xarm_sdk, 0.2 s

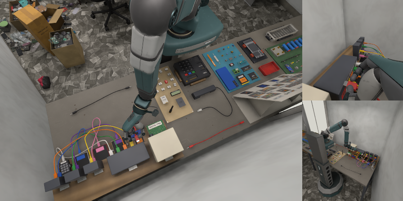R 409 -359 958, 67 -2 -74, -2 -100 1, 6, tips 16 28 109, 19 54 110, 7 45 63. Base. Camera 520 -355 1690, -33 18 -93, 40 92 3
arm.set_servo_cartesian([408.5, -358.6, 957.8, 179.2, -41.8, -0.6])
arm.set_gripper_position(55)
arm.move_thumb(16.2, 28.4, 108.6)
arm.move_index(18.6, 54.2, 109.5)
arm.move_middle(6.8, 45.0, 62.8)
base.move(0.0, 0.0, 0.0)

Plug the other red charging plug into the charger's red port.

arm.set_servo_cartesian([435.1, -362.4, 963.5, 179.0, -42.8, 0.8])
arm.set_gripper_position(0)
arm.move_thumb(14.8, 33.8, 103.1)
arm.move_index(21.7, 40.9, 100.3)
arm.move_middle(6.8, 45.1, 62.8)
